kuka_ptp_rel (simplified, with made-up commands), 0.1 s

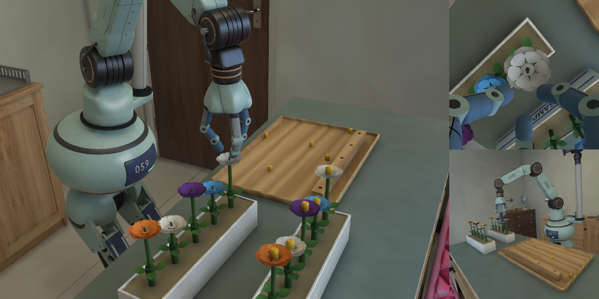R joints 24 22 86 5 66 -42, 478 -201 235, 0 3 -100, 96 28 1, 29, tips 0 -21 147, 20 11 147, -20 12 147. Torso joints 274. Base. Camera 918 -985 699, -44 77 -46, 87 48 -3

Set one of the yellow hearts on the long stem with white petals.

PTP_REL {A1 -1.95, A2 -0.71, A3 1.31, A4 0.24, A5 -0.87, A6 -2.10}
GRIP(22.4)
SET_index({index_x -1.2, index_y -0.3, index_z 0.0})
SET_middle({middle_x 2.6, middle_y -1.5, middle_z 0.1})
